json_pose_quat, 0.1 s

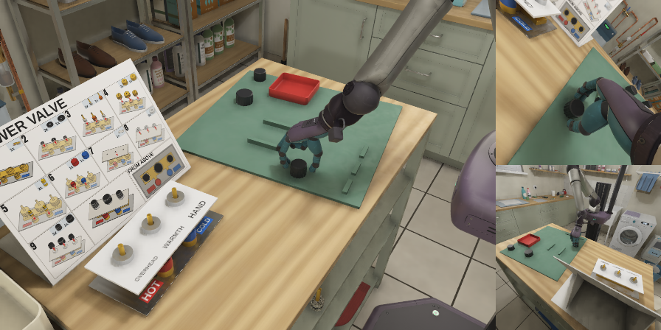R 495 99 897, 0 0 -100, 96 27 0, 49, tips 15 14 124, 23 79 126, 7 79 125, -10 40 66, -21 39 59. Base. Camera 117 830 1577, 45 -62 -64, -81 -59 0
{"arm": {"position": [0.495, 0.099, 0.897], "rotation": [0.000, -0.606, -0.796, 0.000], "gripper": 0.049, "thumb": [0.015, 0.014, 0.124], "index": [0.023, 0.079, 0.126], "middle": [0.007, 0.079, 0.125], "ring": [-0.010, 0.040, 0.066], "little": [-0.021, 0.039, 0.059]}, "base": [0.000, 0.000, 0.000]}

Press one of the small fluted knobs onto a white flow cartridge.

{"arm": {"position": [0.495, 0.099, 0.896], "gripper": 0.040, "thumb": [0.015, 0.019, 0.124], "index": [0.023, 0.073, 0.126], "middle": [0.007, 0.074, 0.125], "ring": [-0.010, 0.041, 0.066]}}
